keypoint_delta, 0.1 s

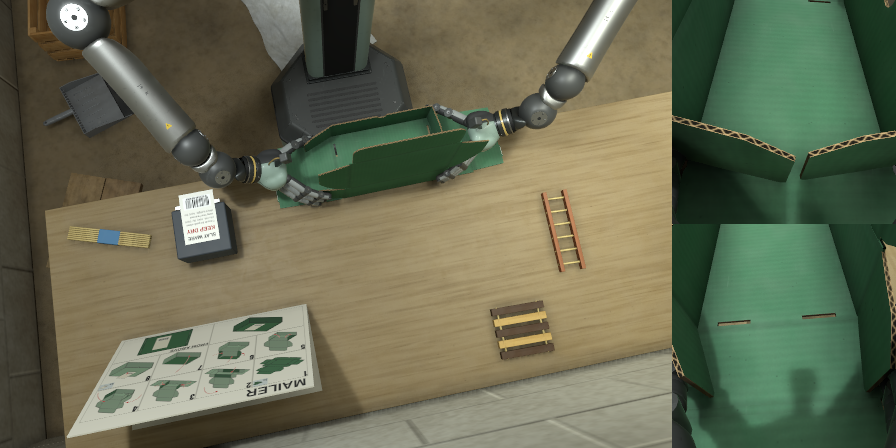R -47 1110 351, 84 51 17, 20 0 -98, 126, tips 0 -75 145, 23 73 146, 0 73 147, -23 74 146. L 238 1115 410, -85 50 -16, -18 1 98, 126, tips 0 94 132, 23 -83 140, 0 -80 142, -23 -77 145. Base. Camera 2009, 0 98 20, 100 0 0

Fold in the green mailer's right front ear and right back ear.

R499499500502499491498500509t500509503i500494502m500495501r500494502 L499505501501499502501501502t500482510i500505502m500501500r500523507 B500500500
